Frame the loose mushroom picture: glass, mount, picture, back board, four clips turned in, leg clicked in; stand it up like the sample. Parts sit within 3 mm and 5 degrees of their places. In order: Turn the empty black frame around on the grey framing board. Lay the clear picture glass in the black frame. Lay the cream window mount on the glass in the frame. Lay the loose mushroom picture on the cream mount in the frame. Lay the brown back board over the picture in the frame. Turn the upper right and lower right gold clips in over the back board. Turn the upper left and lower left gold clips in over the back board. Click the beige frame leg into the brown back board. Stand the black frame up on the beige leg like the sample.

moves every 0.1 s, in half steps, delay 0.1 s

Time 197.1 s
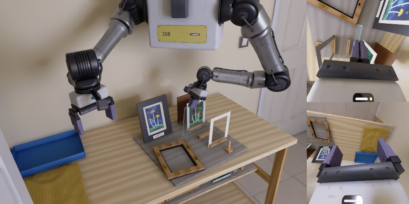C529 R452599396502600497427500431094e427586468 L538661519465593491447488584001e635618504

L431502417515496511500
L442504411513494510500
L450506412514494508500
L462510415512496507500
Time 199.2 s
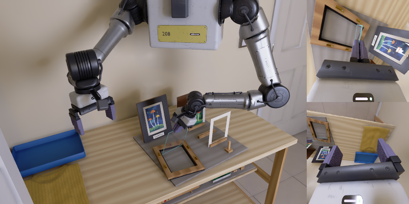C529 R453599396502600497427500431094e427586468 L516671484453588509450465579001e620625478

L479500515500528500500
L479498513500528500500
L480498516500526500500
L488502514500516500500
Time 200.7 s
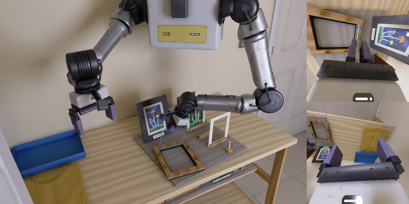C529 R452599396502600497427500431094e427586468 L510671489457588520472465589018e611626471

hold
L502502496500500500517
L507516479
L513530458
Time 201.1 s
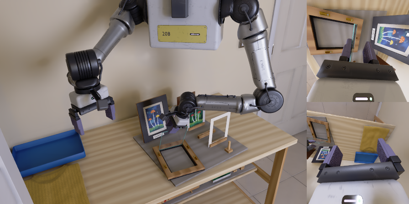C529 R452599396502600497427500431094e427586468 L510672489457588521472465589037e611626471

L517538449
L516540450
L515542454
L514546456
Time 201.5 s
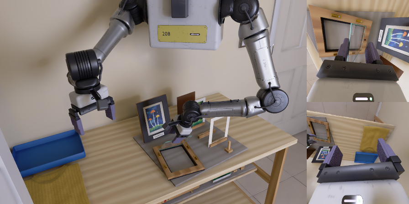C529 R452599396502600497427500431094e427586468 L513679480457588521472465589045e614624466

L514550460
L513552464
L511552470
L507550477
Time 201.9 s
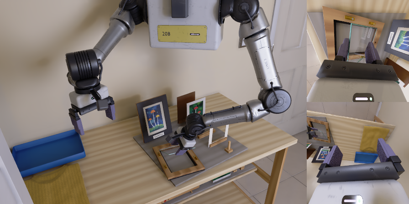C529 R453599396502600497427500431094e427586468 L516690471457588521472465589045e614623462

L504544484
L503538488e487502490
L502534490
L502532490
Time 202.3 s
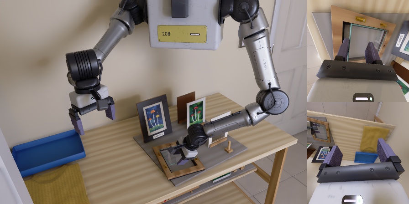C529 R452599396502600497427500431094e427586468 L517700467457588521472465589045e611623461

L504520491
L505506489
L505500487
L505500489
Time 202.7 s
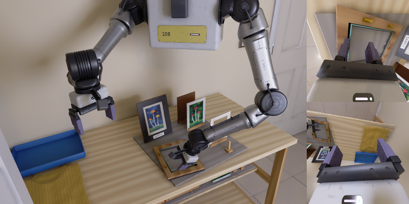C529 R452599396502600497427500431094e427586468 L518704464457588521472465589045e609624460

L503500493
hold
hold
hold
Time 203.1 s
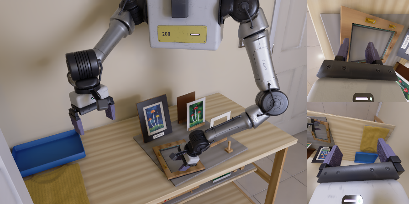C529 R452599396502600497427500431094e427586468 L519704463457588520472465589045e610623459

L502478496500500500492
L502458494
L509450499498498499500
L517452511494496498500
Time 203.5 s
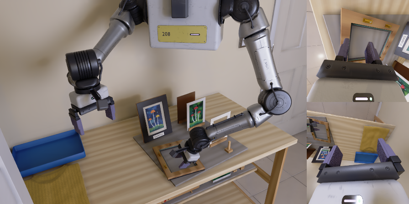C529 R453599396502600497427500431094e427586468 L519698462457588520471466589039e612622458

L533444531493494497500
L547436543489494495500
L557438554490492494500
L562444559490492494500
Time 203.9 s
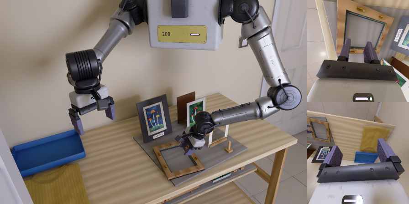C529 R453599396502600497427500431094e427586468 L527686469459590512467473590037e622620462

L563448561489492495500
L565450562487492495500
L567454563487492495500
L567456563489494495500
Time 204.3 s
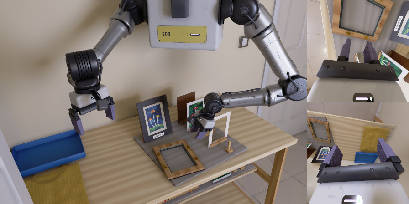C529 R452599396502600497427500431094e427586468 L541674482462593502460482590037e637615473

L569458563489494495500
L570458566490492494500e555458549
L570462566490492494500e552454546
L567466563489492495500e548452546
